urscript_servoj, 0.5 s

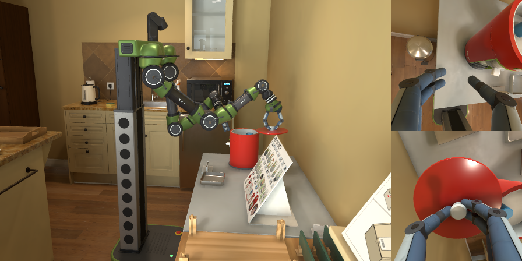R joints -15 45 83 -16 -90 -161, 723 -82 258, 1 -1 -100, -99 17 -1, 15, tips 0 -16 144, 12 16 146, -12 16 146. L joints 15 -1 133 65 -109 103, 463 181 183, 36 -25 -90, -4 -97 25, 41, tips 0 29 145, 12 -28 147, -12 -29 146. Torso joints 618. Base. Camera 485 -1899 656, -10 97 -23, 99 11 1
servoj([-0.2611, 0.7885, 1.4411, -0.2796, -1.5638, -2.8065]) # right
rq_move(225) # right
set_thumb([0.000, -0.016, 0.144]) # right
set_index([0.012, 0.016, 0.146]) # right
set_middle([-0.012, 0.016, 0.146]) # right
servoj([0.2705, -0.0096, 2.3165, 1.1258, -1.9097, 1.7968]) # left
rq_move(173) # left
set_thumb([0.000, 0.029, 0.145]) # left
set_index([0.012, -0.028, 0.147]) # left
set_middle([-0.012, -0.029, 0.146]) # left
set_torso([0.618])
set_base([0.000, 0.000, 0.0000])

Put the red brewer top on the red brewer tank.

servoj([-0.4471, 0.6145, 1.7997, -0.3894, -1.7932, -2.7436]) # right
rq_move(255) # right
set_thumb([0.000, -0.003, 0.139]) # right
set_index([0.012, 0.005, 0.142]) # right
set_middle([-0.012, 0.005, 0.142]) # right
servoj([0.2702, -0.0095, 2.3157, 1.1251, -1.9090, 1.7960]) # left
rq_move(172) # left
set_thumb([0.000, 0.030, 0.145]) # left
set_middle([-0.012, -0.028, 0.146]) # left
